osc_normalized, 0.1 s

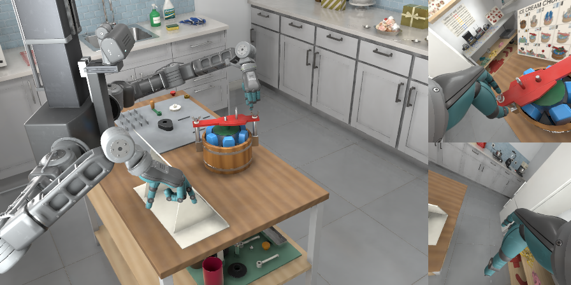R 399 -400 345, 0 0 -100, 98 18 0, 72, tips 15 -12 123, 16 105 124, 7 44 75, -10 40 66. L 588 356 251, 0 0 -100, -26 97 0, 23, tips 15 -20 124, 15 -73 125, 6 -43 74, -10 -40 66. Base. Camera 618 -1254 1035, -10 85 -51, 99 8 -6

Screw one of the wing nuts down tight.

[0.000, 0.000, 0.000, 0.000, 0.000, 0.000, -0.49, 0.000, 0.000, 0.000, 0.000, 0.000, 0.000, 0.000, 0.000, 0.000, 0.000, 0.000, 0.000, 0.017, -0.010, 0.000, 0.000, 0.000, 0.069, 0.63, 0.000, -0.032, 0.000, 0.001, 0.050, 0.000, 0.000, 0.000, 0.000, 0.000, 0.000, 0.000, 0.000, 0.000, 0.000]
